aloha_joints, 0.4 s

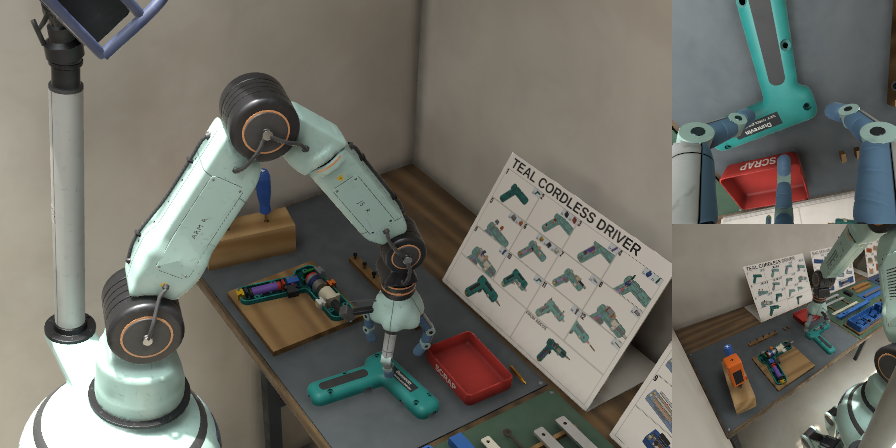R joints 15 19 120 5 33 -61, 384 -103 51, 1 1 -100, 74 67 1, 81, tips 0 -45 147, 51 30 147, -36 21 147. Torso joints 256. Base. Camera -339 -1124 1263, 41 69 -59, 86 -51 0
[0.254, 0.325, 2.087, 0.086, 0.576, -1.061, 0.57, 0.000, -0.045, 0.147, 0.051, 0.030, 0.147, -0.036, 0.021, 0.147, 0.256, 0.000, 0.000, 0.000]

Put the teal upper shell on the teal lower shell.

[0.253, 0.329, 2.101, 0.088, 0.558, -1.062, 0.57, 0.000, -0.045, 0.147, 0.052, 0.030, 0.147, -0.036, 0.021, 0.146, 0.256, 0.000, 0.000, 0.000]
